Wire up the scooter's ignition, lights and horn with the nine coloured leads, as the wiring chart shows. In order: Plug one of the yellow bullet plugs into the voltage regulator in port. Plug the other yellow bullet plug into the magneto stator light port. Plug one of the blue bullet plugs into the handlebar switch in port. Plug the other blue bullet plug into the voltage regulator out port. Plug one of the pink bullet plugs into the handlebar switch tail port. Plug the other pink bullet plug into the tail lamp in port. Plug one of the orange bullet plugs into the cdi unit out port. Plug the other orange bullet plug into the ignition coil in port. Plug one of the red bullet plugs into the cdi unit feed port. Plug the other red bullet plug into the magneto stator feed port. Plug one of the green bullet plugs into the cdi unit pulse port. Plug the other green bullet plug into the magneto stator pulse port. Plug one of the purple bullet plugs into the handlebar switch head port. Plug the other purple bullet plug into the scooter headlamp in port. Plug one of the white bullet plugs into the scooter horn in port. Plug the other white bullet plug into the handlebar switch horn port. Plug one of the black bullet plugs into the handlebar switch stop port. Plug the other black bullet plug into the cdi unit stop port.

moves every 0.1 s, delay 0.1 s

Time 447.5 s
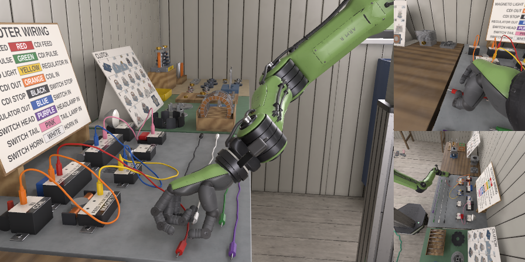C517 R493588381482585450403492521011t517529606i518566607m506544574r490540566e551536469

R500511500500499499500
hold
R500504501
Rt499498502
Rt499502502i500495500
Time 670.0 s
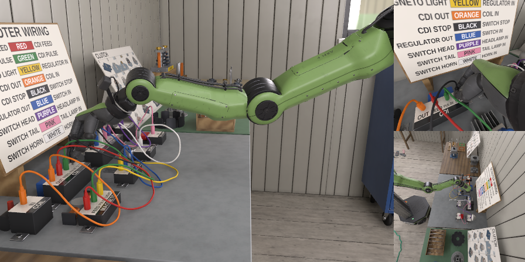C517 R427573449460583460430500571000t515535624i517556626m507543573r490541565e537546464

Rt505534484m500500497r500500497
R499499500t505533484m500500497
R499501500m500500497r500500497
R501504500
R502507500m500500497r500501497
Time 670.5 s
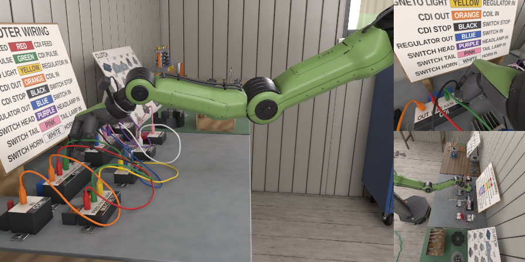C517 R427573449460582460429500571000t514535624i516556625m507543568r490541560e537546464

R501509500
R501512500t506533484m500500497r500501498
R501515499
R502517500501499499500
R502518500t504533484m500501499r500501499
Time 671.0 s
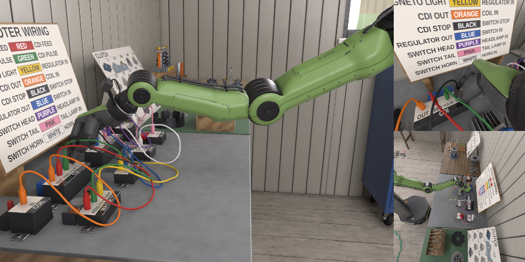C517 R428574449459582460429499571000t516536624i516556625m507544564r490542556e537547464

R501518500
Ri506467481m500501499
hold
hold
R500505500
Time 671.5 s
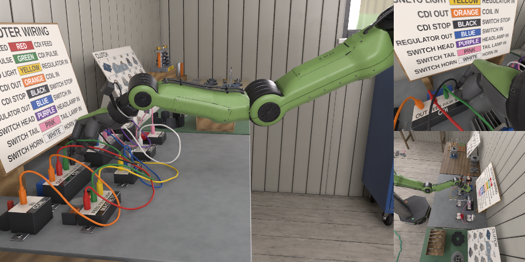C517 R428575449458581460429498570000t516536624i517556626m507545563r490543556e538547464

R498498500500501497500
R498497500
R499497500t503525489i504474487
Rt501509497i501491497
Rt501499500i500501500
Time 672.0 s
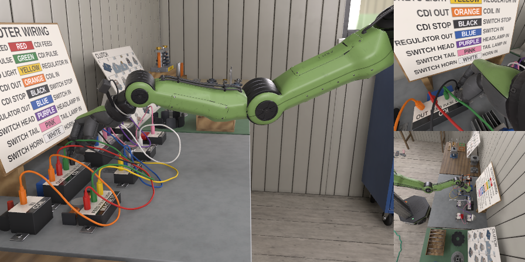C517 R427575449460583460430500571000t515536624i517556626m507545562r490543556e537546464

Rt501498500i500502500
R500498500t501498500i500503500
Rt501497500i500504500
Rt500497500i499504500m500499505r500498504
Rt500499500m500499504r500497506
